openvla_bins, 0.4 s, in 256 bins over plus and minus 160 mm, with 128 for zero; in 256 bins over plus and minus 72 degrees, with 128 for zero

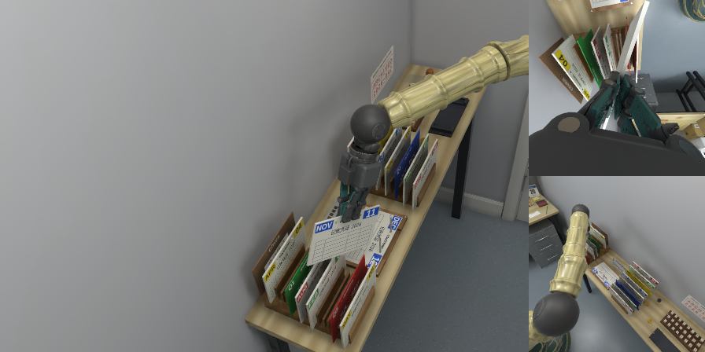R 202 88 1300, -13 88 46, 56 45 -69, 4. Base. Camera 1317, -17 -70 -70

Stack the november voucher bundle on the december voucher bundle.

158 102 152 99 146 176 0 128 128 128
